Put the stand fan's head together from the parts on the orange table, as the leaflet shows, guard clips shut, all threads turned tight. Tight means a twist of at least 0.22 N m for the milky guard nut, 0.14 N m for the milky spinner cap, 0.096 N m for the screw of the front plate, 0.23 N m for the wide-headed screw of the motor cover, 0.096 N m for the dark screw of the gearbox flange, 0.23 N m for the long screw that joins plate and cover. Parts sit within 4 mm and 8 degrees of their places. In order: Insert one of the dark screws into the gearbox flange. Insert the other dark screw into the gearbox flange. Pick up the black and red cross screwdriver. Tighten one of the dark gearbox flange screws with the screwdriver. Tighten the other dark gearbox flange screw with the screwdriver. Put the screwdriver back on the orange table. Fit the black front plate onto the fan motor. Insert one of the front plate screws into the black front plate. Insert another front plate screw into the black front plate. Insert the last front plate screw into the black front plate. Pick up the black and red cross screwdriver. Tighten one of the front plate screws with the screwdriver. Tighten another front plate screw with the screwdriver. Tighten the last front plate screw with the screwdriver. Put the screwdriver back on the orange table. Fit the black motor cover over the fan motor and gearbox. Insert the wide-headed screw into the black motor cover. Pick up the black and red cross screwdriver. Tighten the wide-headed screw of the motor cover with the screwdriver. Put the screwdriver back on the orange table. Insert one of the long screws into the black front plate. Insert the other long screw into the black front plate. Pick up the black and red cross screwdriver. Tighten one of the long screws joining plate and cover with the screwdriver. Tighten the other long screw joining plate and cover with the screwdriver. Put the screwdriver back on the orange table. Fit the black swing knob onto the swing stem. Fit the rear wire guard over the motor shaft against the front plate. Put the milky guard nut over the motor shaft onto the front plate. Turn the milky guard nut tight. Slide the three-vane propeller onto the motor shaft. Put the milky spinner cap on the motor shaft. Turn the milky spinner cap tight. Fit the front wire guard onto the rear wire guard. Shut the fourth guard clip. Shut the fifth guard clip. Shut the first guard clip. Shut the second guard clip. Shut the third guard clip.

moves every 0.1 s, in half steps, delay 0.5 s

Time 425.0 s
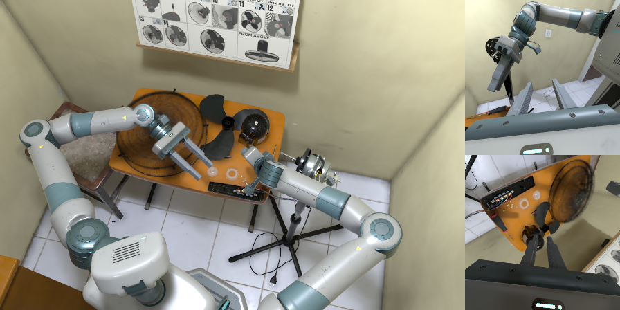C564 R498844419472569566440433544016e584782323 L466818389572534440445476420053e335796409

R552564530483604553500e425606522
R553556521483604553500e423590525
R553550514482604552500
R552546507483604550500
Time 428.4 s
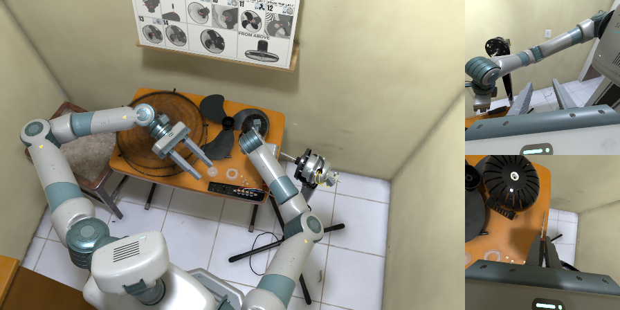C564 R523883432527593524594480474013e542834341 L466818388572534439444476421053e335796409

hold
hold
R505516503e502494501
R509536508500498500500e508490503
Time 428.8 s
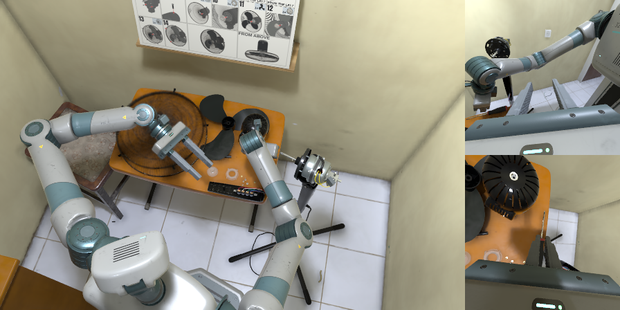C564 R523883433527593524594480474013e537840340 L466818388572534439444476421053e336796410

R513552513e513484506
R515558514e515482507
R515556514500498500500e514480508
R513550513e511478509
R511544512e506482509
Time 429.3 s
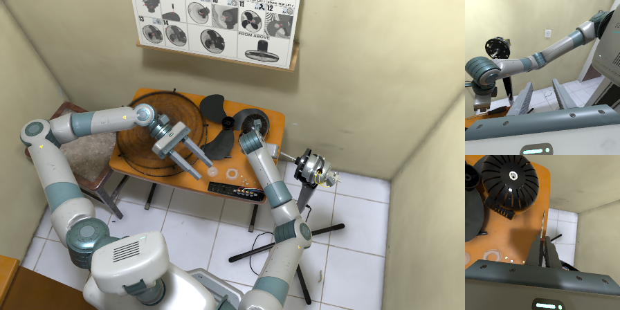C564 R523884433527593524594479474013e537840340 L466818388572534439444476421053e336796410

R511536509e503486507
R508524505e501490506
hold
hold
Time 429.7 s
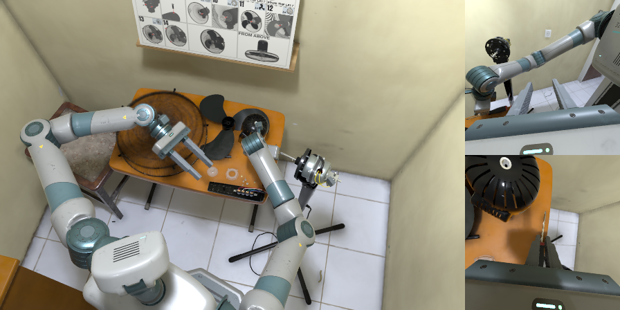C564 R525893435527593524594479475013e539837341 L467818388572534439444476421053e336796410

hold
hold
R501498498500500500488
hold
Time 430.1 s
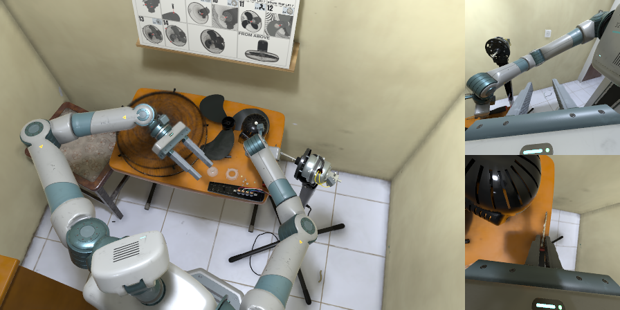C564 R527899437527593524594479475013e540835341 L467818388572534439444476421053e336796409

hold
R499498497
hold
hold
R487472501502512501500e493476519
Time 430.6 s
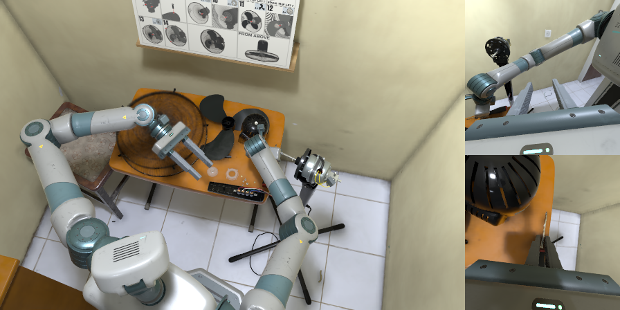C564 R527899437527593524594479475004e540835341 L466818388572534439444476421053e336796409

R476446504502524501500e489450536
R467422503500534500500e485432547
R464414497500536500500e480434547
R464414489500532500500e486436541
R466414479500526500500e497440531
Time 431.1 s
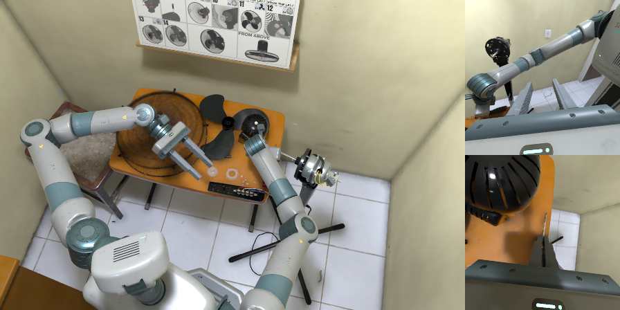C564 R527899437527593524594479474004e540835342 L467818388572534439444476421053e336796409

R467420465e516440519
R470426450497506501500e532448506
R470430442497498501500e539454498
R471432437497490501500e546450494
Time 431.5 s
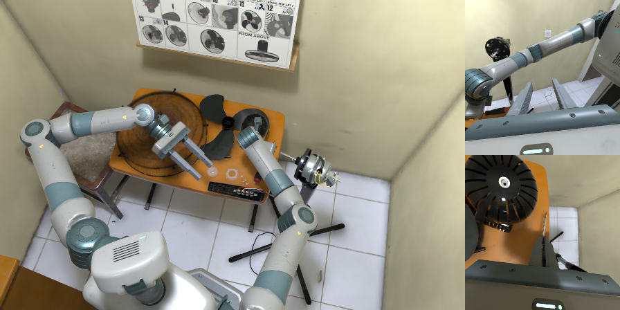C564 R521887437531593519588479457004e539825348 L466818388572534439444476421053e335796409

R466434434498466499500e555454487
R460436435498440499500e562456480
R456444442498412496500
R455452448497392493500
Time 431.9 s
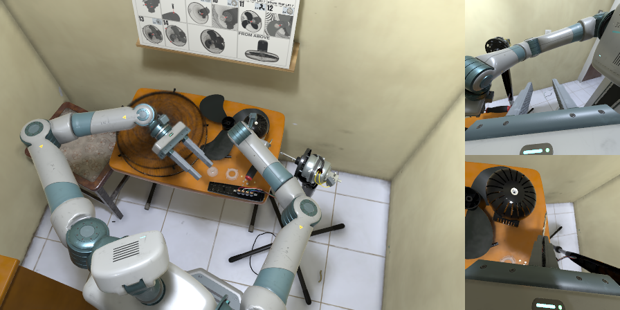C564 R516875432533593518585479452004e543817350 L466818388572534439444476421053e336796410

R455458451497380489500
R456460449498374485500
R458458446498370480500
R459456441497368475500e556460464
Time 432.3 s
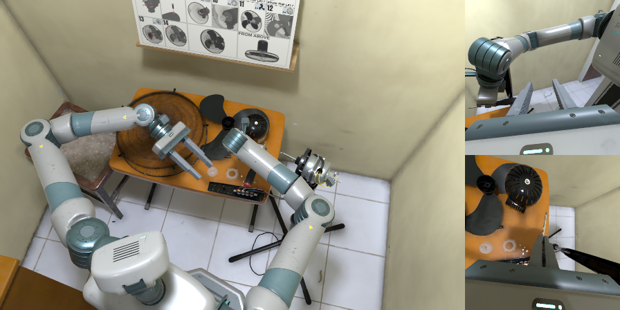C564 R510865422528593525594478475004e553810347 L466818388572534439444476421053e336796410

R462454436497368467500
R466454434497366463500
R471454433497366456500
R476458429495366452500
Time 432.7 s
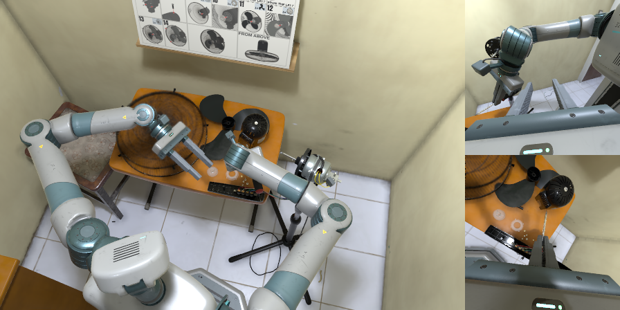C564 R503859415514591538588471538004e564803341 L467818388572534439444476421053e336796409

R479458428493368446500
R482460427493368444500
R483462428491370443500
R488462429489370441500
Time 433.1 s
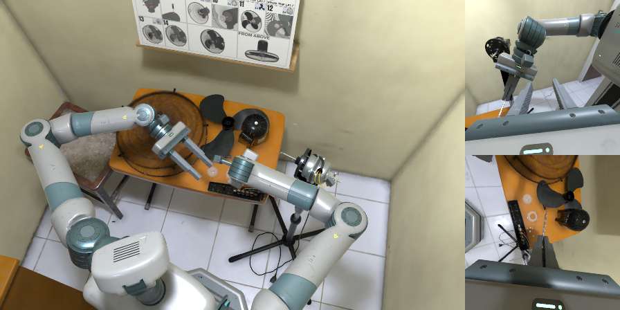C564 R498852405502590543534459585004e571794336 L467818388572534439444476421053e335796409

R491464428487372442500
R492462429485372441500
R495464429482372442500e472408511
R498462428479374442500e468408510
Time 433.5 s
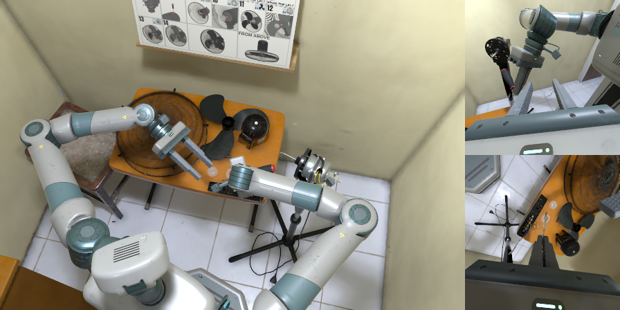C564 R494846394499592540458464583004e573781335 L466818388572534439444476421053e335796409

R499462426477374443500e465412511
R501460427473376445500e459420512
R501460427470376446500e457424513
R503462431471384449500e457432513
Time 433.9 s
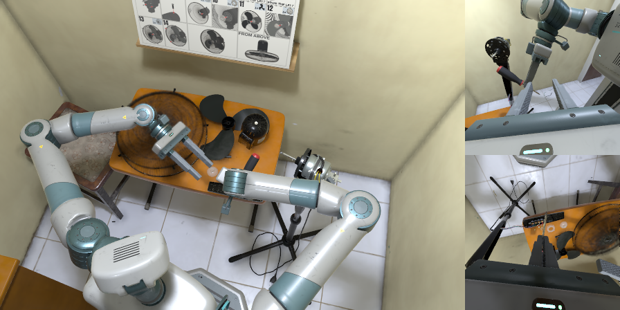C564 R493841384503594533407491535004e571766336 L467818388572534439444476421053e335796409

R503472450478414463500e466452509
R503484469
R502494485494480491500
hold
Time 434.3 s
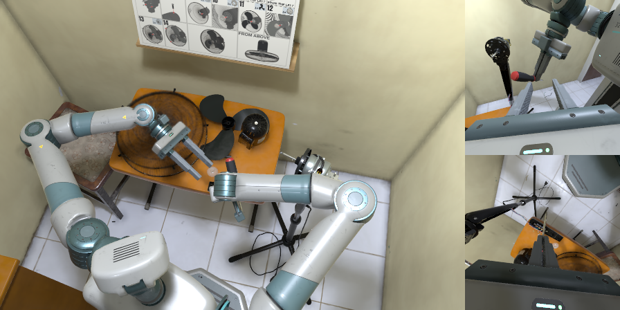C564 R492835373513596525408521468004e565753338 L466818388572534439444476421053e336796409

hold
hold
L515508483
L531516470498500499500
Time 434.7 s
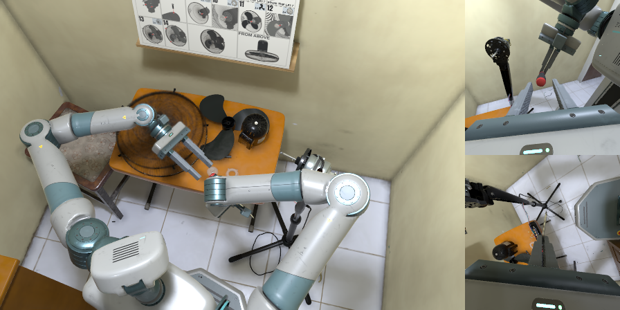C564 R493832366520596521430529435004e561747339 L466818388572534439444476421053e336796410

L547526459
R501498498 L552528455
L554528451
L554526451
L554524451
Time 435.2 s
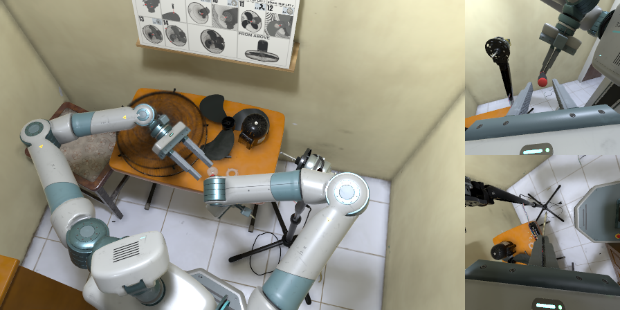C564 R493832366520596521431529434004e560746339 L467819388572534439444476421053e337797410

L554522451
L554522451
L552522455
L538516465
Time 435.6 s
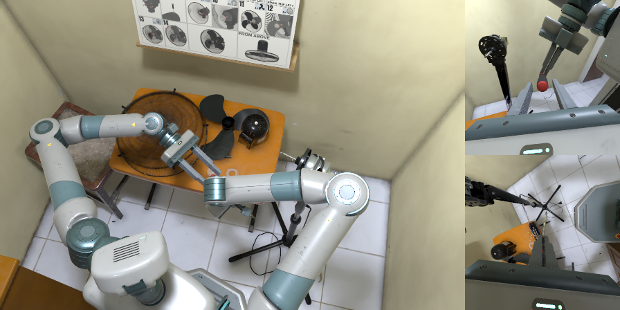C564 R493832366520596521430529434004e560746339 L476824380572533439444475421053e344800413

hold
hold
hold
hold
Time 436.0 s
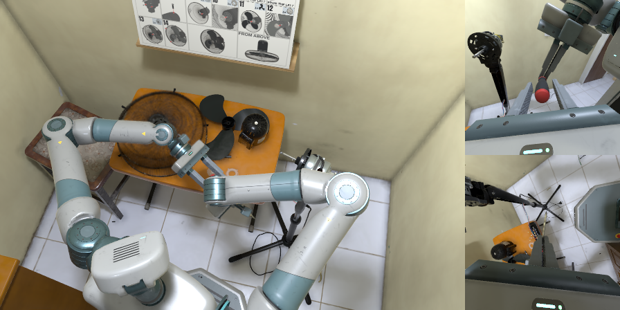C564 R493832366520596521430529434004e560746339 L484827374572533439444475421053e352803417

hold
L502498497500500500460
L501498498501500498460
L499498497501500498460
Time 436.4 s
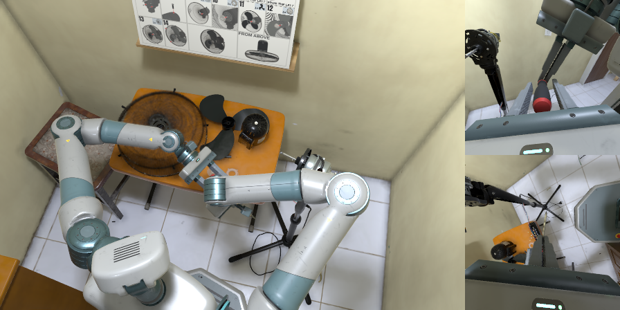C564 R493832366520596521430529434004e560746339 L487829370572533439444475421053e354803418

L499498497500500500490
L499498497500500500490
L499498497500500500490
hold
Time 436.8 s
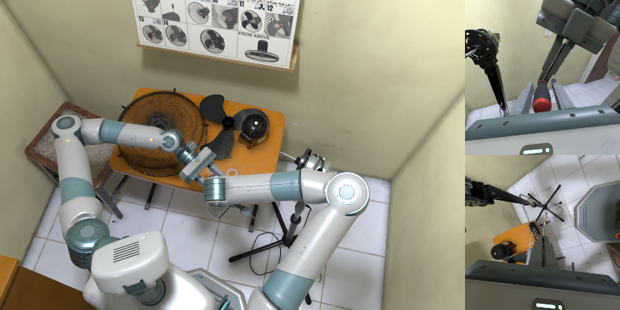C564 R493832366520596521431529434004e560746339 L488829370572533439444475421030e355804418

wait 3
R501498498500500500518
hold
hold
L502498497
hold
hold
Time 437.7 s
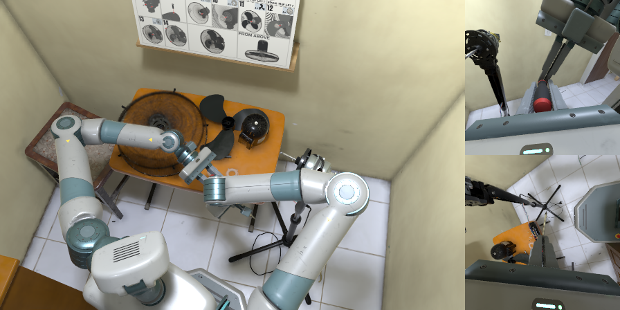C564 R493832366520596521431529434013e560746339 L487829370572533439444476421030e354804418

R495470490
R492440486502504501510
R504418490504524505500
R523414498505548508527
R553428517508580514500e533460447
R578444530510604518518e546474441 L505498503496498502500
R595458540511620521500e555486438 L521488530474488505500
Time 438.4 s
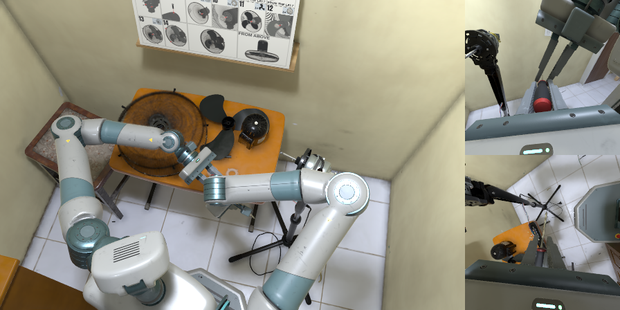C564 R492830366520596521431529434022e560744339 L488829370572533439444476421030e354804418

R603464543513626520518 L539478562448476508500
R605466544512630519500 L550470586428468509500
R605468544512630519516 L556466599418464510500
R605468544513630517500e537498452 L560466604415466508500
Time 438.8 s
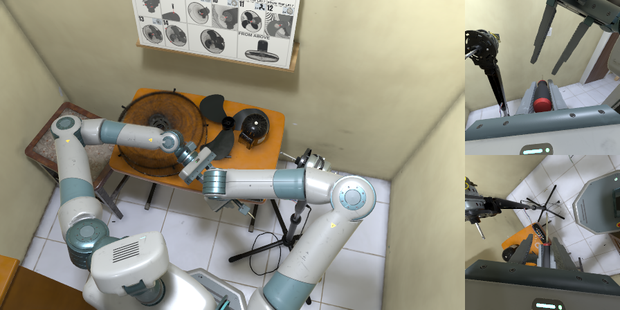C564 R496817367521596518414527457066e564737331 L487829370572533439444476421030e354804418

R604468541513630517507e533496455 L563468603420470504500
R605466540511632516500e525492459 L566476595440478502500
R605466540509632515500e524496465 L570482584462486500500
R608468539508632514500e518498471 L572490573481492500500
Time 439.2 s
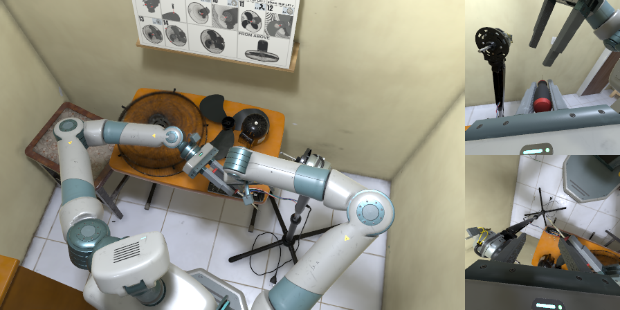C564 R512812374519598510404517523101e572736322 L493826380578520441455452425030e356810416

R606468538508630514500e516498475 L570494562
R607468536508630514500e514500478 L552496542
R603474536506626513503e512504484
R582502528505602510500e511514493 L512496507
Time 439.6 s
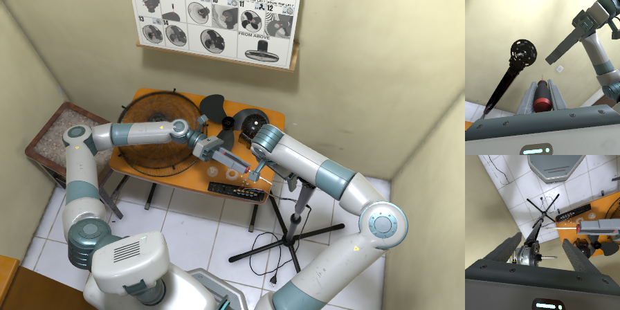C564 R528807381514599503443506582110e577735315 L503822396586500449467424444030e363819416

R559532518503572507500e513524499 L502496501
R532538508503540502500
hold
R504510500
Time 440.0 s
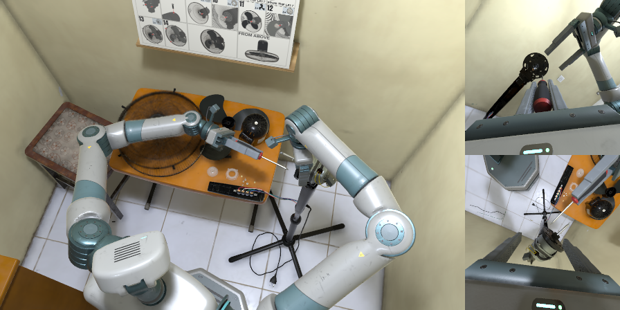C564 R545802387507600499510500599112e579735311 L513821405587497450468421448030e372820418

hold
R499500497500500500500
hold
R501502498
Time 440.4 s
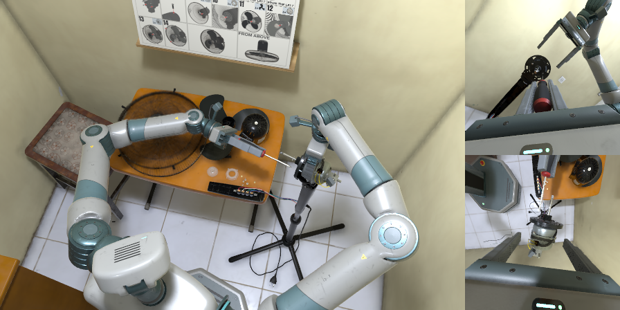C564 R555806390502600499548500588113e581738310 L514821406587498451468421448030e373820418

R499518497
R499538497500502500500
R499556497
R501564498500504500500
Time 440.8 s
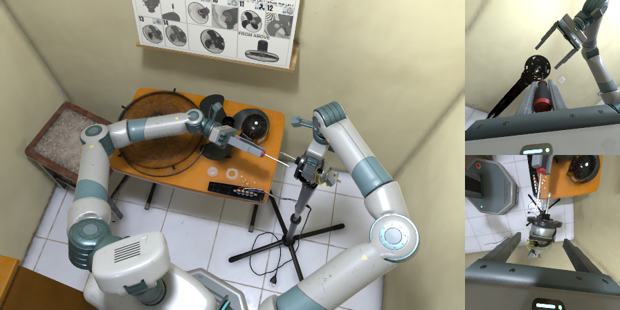C564 R555807391502600499549500587113e581738310 L514821406587498451468421447030e373820418

R501566498
R502562497500504500500
R499546497
hold
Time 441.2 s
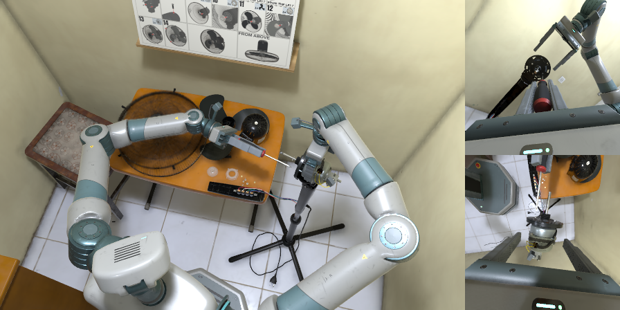C564 R555811391502600499550500587113e582740311 L514821406587498451468421447030e373820418

hold
hold
hold
R499498497
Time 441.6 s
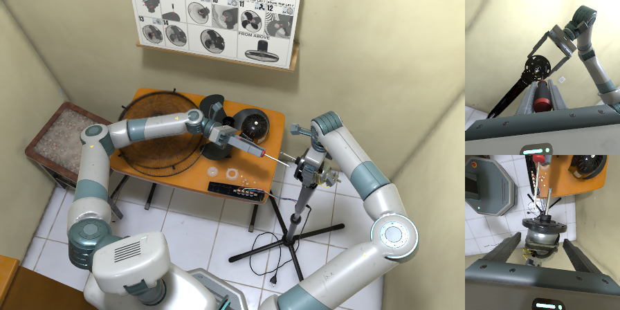C564 R555821391502600499551500586113e583745312 L514821406587498451468421447030e373820418

R499498497500500500460
R499498497500500500460
R499498497500500500460
R499498497502500501490
R499498497502500501490
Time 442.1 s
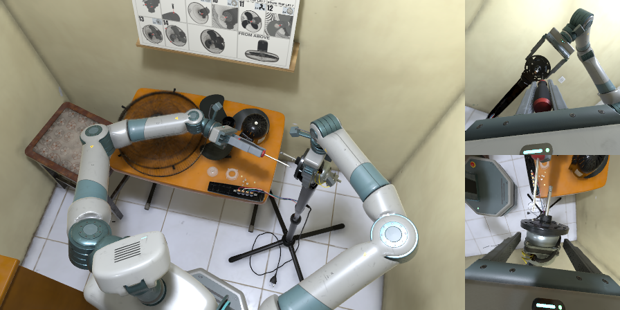C564 R555823391502600499552500586113e584746312 L514821406587498451468421447030e373820418

R499498497502500501490
hold
hold
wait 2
L502496497475500513500
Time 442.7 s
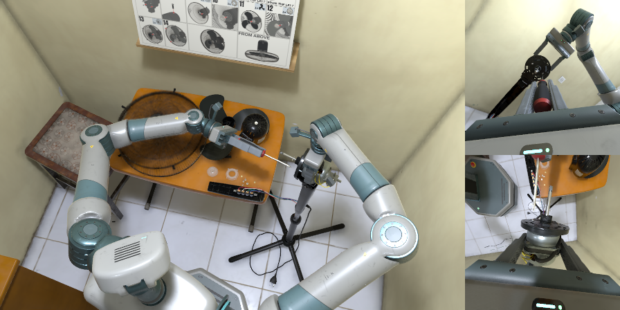C564 R555823391502600499552500586082e584746312 L514821406587498451468421448030e373820418

L504496498450502528500
L507494497431502539500
L507496497427502542500e510452518
L504496498445502532500
hold
L501498498
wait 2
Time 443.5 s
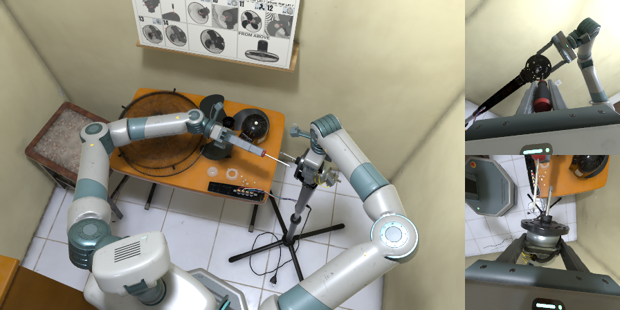C564 R555823391502600499552500586082e584746312 L515820406587497451480407470030e373815420

hold
L510496492485500509500e514480508
L516496489472500515500e519462514
L516496489473500516500
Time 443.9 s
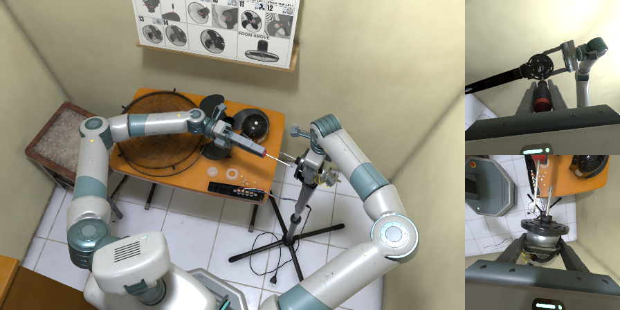C564 R555823391502600499552500586082e584746312 L515820406587498451490401488030e374812421

L510498492
hold
hold
hold
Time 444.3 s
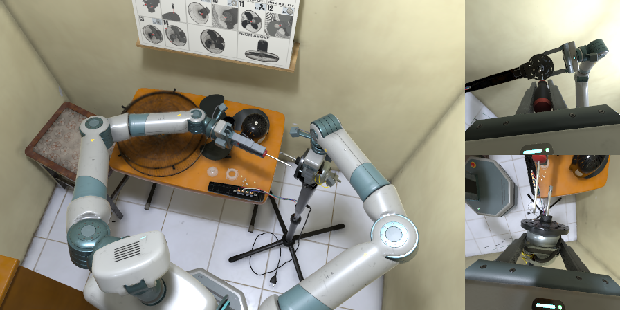C564 R555823391502600499552500586082e584746312 L516820405587497451494400494030e375810422

hold
L500498496
L503498495e508494503
L507498493e516490505
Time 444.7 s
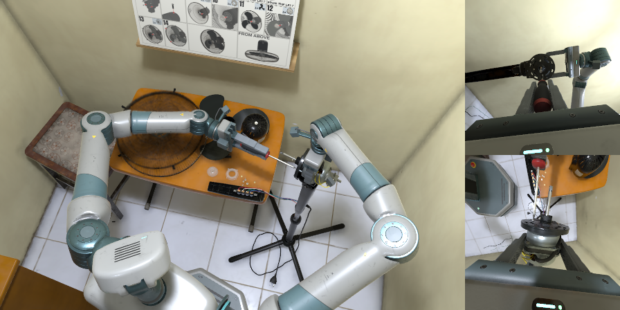C564 R555823391502600499552500586082e584746312 L517820404587498451498400501030e376806423

L510496492e516488505
L510496492500500500500e514492504
hold
hold
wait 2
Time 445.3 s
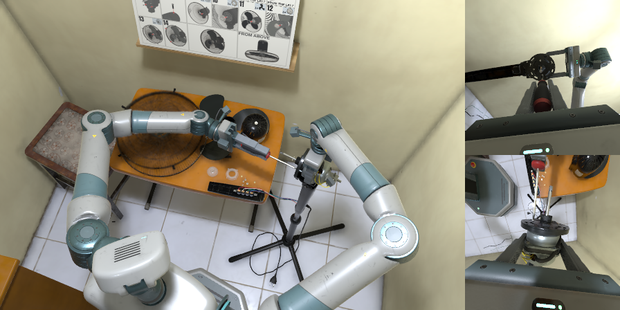C564 R555823391502600499552500586082e584746312 L518820404587498451498400502030e377805423

L506498494
L505498496507498497500e508496503
L503496495536498480500
L504496493572498460500
L504496493604496442500
L504496493621496431500
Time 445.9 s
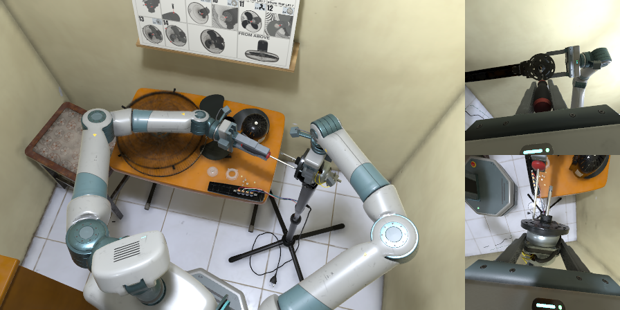C564 R555823391502600499551500586082e584746312 L518820404587498451498400502030e377804424

L504496493628496427500
L503496492632496424500
L503498492635496424500
L503498492635496424500
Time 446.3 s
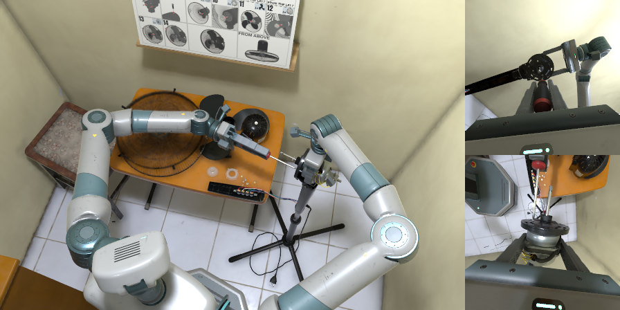C564 R555823391502600499551500586082e584746312 L518820404587498450482405473030e377807423

L503498492635496424500
L503500492635496424500
L504500493635496424500
L504500493635496424500
